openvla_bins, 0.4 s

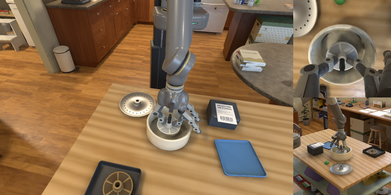R 95 99 667, 0 75 66, 98 14 -15, 20, tips 0 -23 175, 30 115 165, 0 21 177, -30 115 164. Base. Camera 594, 0 -75 -66

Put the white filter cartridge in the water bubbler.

128 129 129 128 128 128 10 128 114 135 128 128 128 128 148 140 128 128 128 128 128 128
